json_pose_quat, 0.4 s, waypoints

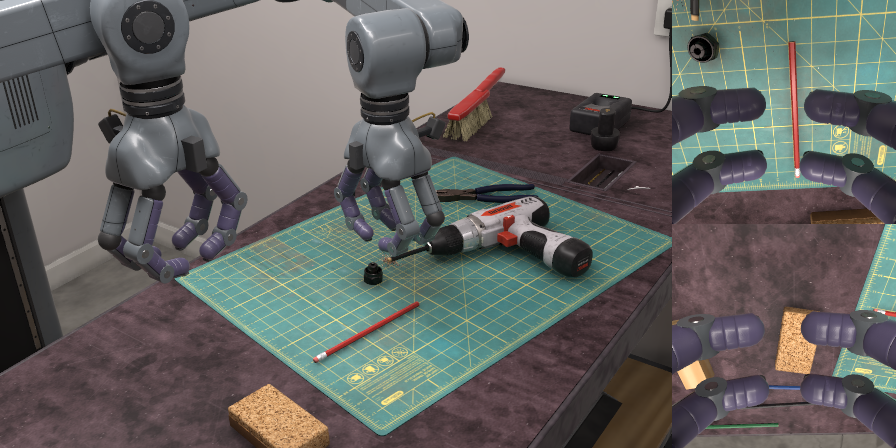R 635 -101 212, 0 0 -100, 0 100 0, 21, tips 22 -20 156, 22 20 156, -22 20 156, -22 -20 156. L 701 190 118, 0 0 -100, 96 -29 0, 22, tips 22 20 156, 22 -20 156, -22 -20 156, -22 20 156. Camera 1252 -571 654, -57 67 -47, 78 62 -6
{"right": {"position": [0.635, -0.101, 0.212], "rotation": [0.000, 0.000, -1.000, 0.000], "gripper": 0.021, "thumb": [0.022, -0.020, 0.156], "index": [0.022, 0.020, 0.156], "middle": [-0.022, 0.020, 0.156], "ring": [-0.022, -0.020, 0.156]}, "left": {"position": [0.701, 0.190, 0.118], "rotation": [0.001, -0.803, -0.596, 0.000], "gripper": 0.022, "thumb": [0.022, 0.020, 0.156], "index": [0.022, -0.020, 0.156], "middle": [-0.022, -0.020, 0.156], "ring": [-0.022, 0.020, 0.156]}}

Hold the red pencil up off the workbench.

{"right": {"position": [0.634, -0.101, 0.212], "thumb": [0.022, -0.020, 0.155]}, "left": {"position": [0.707, 0.175, 0.029], "rotation": [0.002, -0.778, -0.628, 0.001], "gripper": 0.021, "index": [0.022, -0.021, 0.156], "middle": [-0.022, -0.021, 0.156], "ring": [-0.022, 0.021, 0.156]}}
